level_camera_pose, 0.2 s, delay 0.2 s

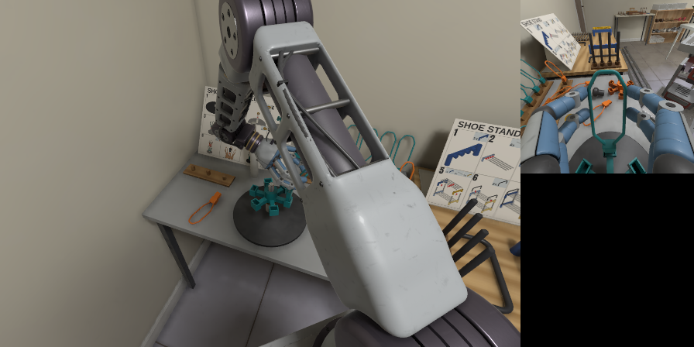R 121 494 512, 84 41 -35, -39 1 -92, 54, tips 18 -35 147, 18 35 147, -18 36 146, -18 -34 147. Base. Head -19 44. Camera 698, 0 69 72, 100 0 0
R530624378584541465461501408054t500500500i500500500m500500500r500500500 B500500500 E500500

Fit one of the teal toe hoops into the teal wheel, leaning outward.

R530628378584541465461501408039t500503500i500494499m500494499r500504499
